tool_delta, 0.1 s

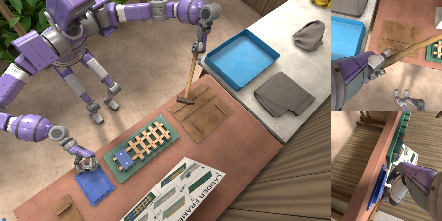R -290 940 110, 11 40 -91, 99 0 12, 5, tips 18 33 107, 18 61 108, 6 43 74, -10 40 66. L 168 755 676, -71 69 -10, -70 -68 22, 0, tips 64 -97 78, 22 -39 64, 5 -41 52, -12 -40 46. Base. Camera 1770, 7 90 42, 100 -8 0

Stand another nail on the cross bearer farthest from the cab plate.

R501500510500501500499t500500500m500500500r500499500 L500500499500501502500t500501501i500499495m500496500r500498500 B500500500
